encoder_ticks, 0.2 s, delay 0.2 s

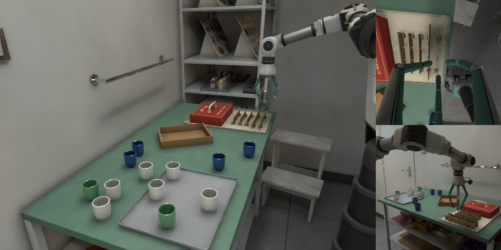R joints 55 104 -74 92 -82 70 22, 315 -627 121, 0 1 -100, -82 57 0, 44, tips 0 -26 200, 26 15 200, -26 15 200. Torso joints 396. Base. Camera 377 787 548, 23 -90 -37, -97 -24 -3
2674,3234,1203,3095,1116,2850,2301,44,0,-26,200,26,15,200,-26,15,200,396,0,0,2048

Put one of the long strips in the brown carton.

2660,3211,1169,3047,1126,2806,2072,20,0,-15,200,14,8,200,-14,8,200,396,0,0,2048
